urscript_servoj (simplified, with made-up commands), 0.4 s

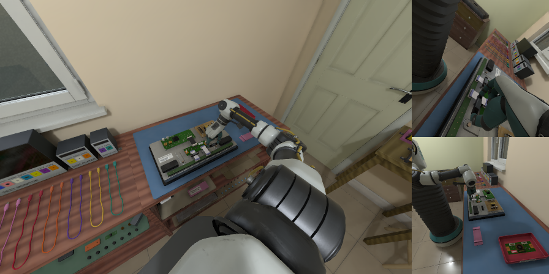R joints 7 60 86 96 -86 -78, 376 -463 119, 0 0 -100, 27 96 0, 29, tips 15 17 124, 15 77 125, 7 44 65, -10 40 58, -21 40 53. Torso joints 410. Base. Head -46 46. Camera 49 -65 713, 48 -50 -72, -72 -70 0
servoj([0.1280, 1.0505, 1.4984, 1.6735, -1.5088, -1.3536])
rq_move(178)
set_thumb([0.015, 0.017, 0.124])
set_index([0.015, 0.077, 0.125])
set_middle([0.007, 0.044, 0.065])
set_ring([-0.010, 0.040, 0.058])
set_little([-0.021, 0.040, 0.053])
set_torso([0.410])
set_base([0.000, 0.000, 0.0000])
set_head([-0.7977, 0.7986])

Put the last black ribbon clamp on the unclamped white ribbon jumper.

servoj([0.2321, 0.8816, 1.4820, 1.5010, -1.5854, -1.3173])
rq_move(217)
set_thumb([0.015, 0.025, 0.123])
set_index([0.015, 0.070, 0.124])
set_middle([0.007, 0.045, 0.063])
set_ring([-0.010, 0.041, 0.057])
set_little([-0.021, 0.041, 0.052])
set_base([0.000, 0.000, -0.0001])
